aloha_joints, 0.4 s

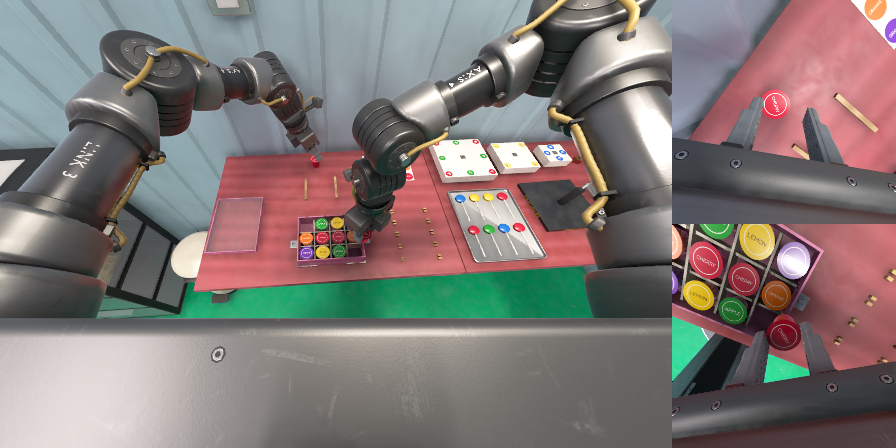R joints 104 7 -114 123 -64 0 -20, 388 -73 94, 0 0 -100, 69 -72 0, 36. L joints 94 4 -125 54 -42 25 -87, 701 70 68, 16 -29 -94, -86 -50 1, 45. Torso joints 719. Base. Head 0 60. Camera 118 0 598, 50 0 -86, 0 -100 0
[1.649, 0.072, -2.185, 0.939, -0.736, 0.428, -1.520, 0.41, 1.811, 0.118, -1.988, 2.144, -1.120, -0.003, -0.357, 0.33, 0.719, 0.000, 0.000, 0.000, -0.001, 1.041]

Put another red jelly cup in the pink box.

[1.632, 0.053, -2.200, 0.875, -0.716, 0.458, -1.544, 0.41, 1.802, 0.048, -1.986, 2.165, -1.108, -0.018, -0.844, 0.32, 0.719, 0.000, 0.000, 0.000, -0.001, 1.041]
